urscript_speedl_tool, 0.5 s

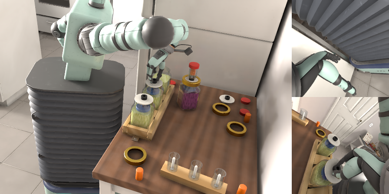R 75 552 967, 0 100 0, -80 0 -60, 9, tips 13 23 105, 13 51 106, 6 37 53. L -207 1008 1489, 0 100 0, -68 0 73, 81, tips 13 10 103, 18 -89 104, 3 -89 105. Base. Camera 1521, 4 55 84, 100 -8 0

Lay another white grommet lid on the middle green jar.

speedl(in_tool([0.001, 0.000, -0.005, 0.00, 0.00, 0.00]), a=5) # right
rq_move(213) # right
set_thumb([-0.003, -0.031, 0.006]) # right
set_index([-0.003, 0.028, 0.007]) # right
set_middle([0.000, 0.000, 0.000]) # right
speedl(in_tool([0.000, 0.000, 0.000, 0.00, 0.00, 0.00]), a=5) # left
rq_move(0) # left
set_thumb([0.000, 0.000, 0.000]) # left
set_index([0.000, 0.000, 0.000]) # left
set_middle([0.000, 0.000, 0.000]) # left
set_base([0.000, 0.000, 0.000])
